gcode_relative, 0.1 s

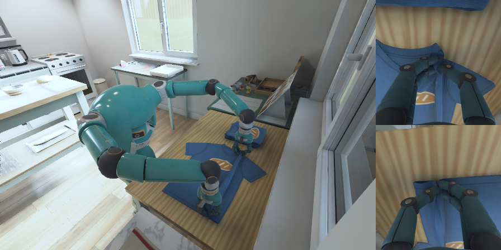R 652 -171 18, 0 1 -100, -100 1 0, 0, tips 0 -6 146, 12 9 146, -12 10 147. L 647 213 18, 0 0 -100, 100 -2 0, 0, tips 0 6 145, 12 -8 146, -12 -8 146. Base. Camera 815 -514 687, -48 68 -56, 83 55 -5

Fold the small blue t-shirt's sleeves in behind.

T1 G91 G1 X0.0 Y0.1 Z0.5
T2 G91 G1 X0.5 Y-0.2 Z-0.5
